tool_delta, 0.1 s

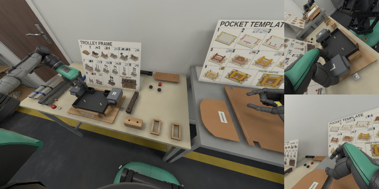R 409 306 223, -76 47 45, 24 -44 87, 17, tips 15 24 124, 15 69 126, 7 43 74, -10 40 66, -21 39 60. L -411 397 418, 0 100 -1, -96 0 28, 53, tips 15 -13 124, 24 -81 125, 6 -81 125, -10 -43 56, -22 -42 51. Base. Head 14 40. Camera 1251, -3 76 65, 100 4 0

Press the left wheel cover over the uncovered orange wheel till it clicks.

R500500500500500500499t500500500i500500500m500500500r500500500l501500500 L500500514500500500485t503468493i499515498m499515496r499500500l500500500 B500500500
